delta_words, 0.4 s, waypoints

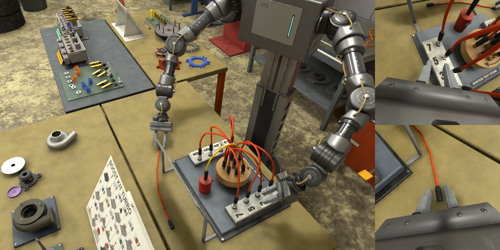R -125 1049 987, -6 71 -70, -100 0 8, 32. L 318 929 604, -63 78 7, 12 1 99, 29. Base. Camera 1876, 1 68 74, 100 -2 0

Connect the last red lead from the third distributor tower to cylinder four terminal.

R down 13 tipaway 0 L right 0 B500500500
